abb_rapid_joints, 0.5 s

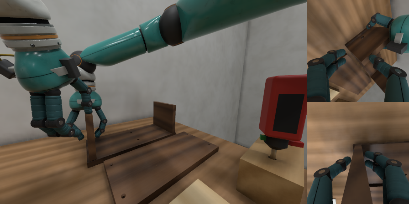R joints 121 40 -102 76 108 -70 147, 576 -59 48, 0 0 -100, -1 -100 0, 31, tips 0 -24 146, 12 24 147, -12 23 147. L joints 142 45 -107 120 -102 49 76, 462 -40 135, 38 -26 -89, 72 -52 46, 53, tips 0 34 146, 12 -36 147, -12 -36 147. Torso joints 399. Base. Camera 173 -52 206, 82 -56 -14, -56 -83 0
T_ROB_R: MoveAbsJ [121.2,39.8,-101.7,75.6,107.9,-69.8,147.4], vmax, fine, tool0;
T_ROB_R: g_MoveTo 30.5;
T_ROB_R: Set_thumb [0.0,-24.1,145.6];
T_ROB_R: Set_index [11.5,23.6,146.7];
T_ROB_R: Set_middle [-11.5,23.3,147.0];
T_ROB_L: MoveAbsJ [141.5,44.7,-107.1,119.6,-101.6,49.2,76.1], vmax, fine, tool0;
T_ROB_L: g_MoveTo 52.8;
T_ROB_L: Set_thumb [0.0,34.3,146.0];
T_ROB_L: Set_index [11.5,-35.6,146.8];
T_ROB_L: Set_middle [-11.5,-35.5,146.9];
Set_torso [399.0];
Set_base [0.0,0.0,0.0];

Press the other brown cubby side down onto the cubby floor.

T_ROB_R: MoveAbsJ [119.9,39.5,-102.1,75.2,107.7,-69.8,147.1], vmax, fine, tool0;
T_ROB_R: g_MoveTo 29.9;
T_ROB_R: Set_thumb [0.0,-24.1,145.7];
T_ROB_R: Set_index [11.5,23.7,146.6];
T_ROB_R: Set_middle [-11.5,23.2,147.0];
T_ROB_L: MoveAbsJ [140.3,44.1,-107.6,119.0,-100.4,49.2,74.9], vmax, fine, tool0;
T_ROB_L: g_MoveTo 43.1;
T_ROB_L: Set_thumb [0.0,33.2,146.0];
T_ROB_L: Set_index [11.5,-35.3,146.7];
T_ROB_L: Set_middle [-11.5,-35.2,146.8];
